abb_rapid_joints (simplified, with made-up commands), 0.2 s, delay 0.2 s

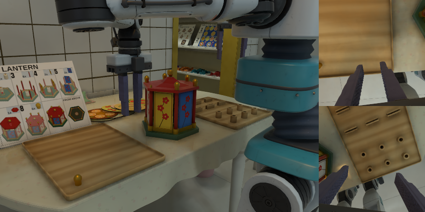R joints 118 67 -104 121 -75 94 -92, 368 -289 289, 0 0 -100, -56 -83 0, 100. L joints 79 69 -85 125 84 -88 55, 363 285 166, 0 -1 -100, -1 -100 1, 36. Torso joints 393. Base. Camera -203 745 391, 67 -69 -28, -71 -70 1
T_ROB_R: MoveAbsJ [118.0,66.8,-104.2,121.2,-74.6,94.5,-92.0], v10, fine, tool0;
T_ROB_R: g_MoveTo 99.6;
T_ROB_L: MoveAbsJ [79.5,69.1,-85.0,124.9,84.4,-87.7,55.3], v10, fine, tool0;
T_ROB_L: g_MoveTo 35.5;
Set_torso [393.3];
Set_base [0.0,0.0,0.0];

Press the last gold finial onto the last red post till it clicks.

T_ROB_R: MoveAbsJ [118.0,66.7,-104.3,121.2,-74.6,94.5,-92.0], v10, fine, tool0;
T_ROB_L: MoveAbsJ [72.4,81.2,-87.0,118.8,80.7,-78.5,38.1], v300, fine, tool0;
